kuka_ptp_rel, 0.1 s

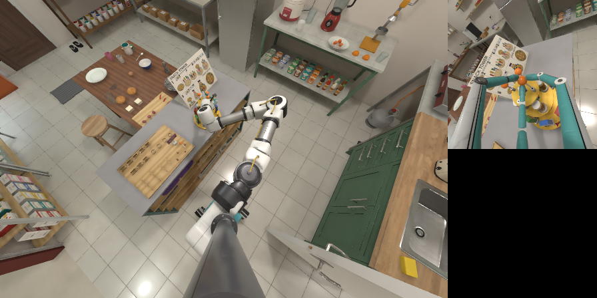R joints 92 80 -113 130 18 -89 -94, 558 -525 295, 59 -62 -52, -60 9 -79, 19, tips 0 -16 199, 14 7 199, -14 8 199. Torso joints 479. Base. Head -50 68. Camera 13 -54 1118, 24 -28 -93, -76 -65 0

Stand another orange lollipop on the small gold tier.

PTP_REL {A1 -0.20, A2 -0.02, A3 -0.08, A4 -0.06, A5 -0.21, A6 0.09, A7 0.18}
GRIP(3.6)
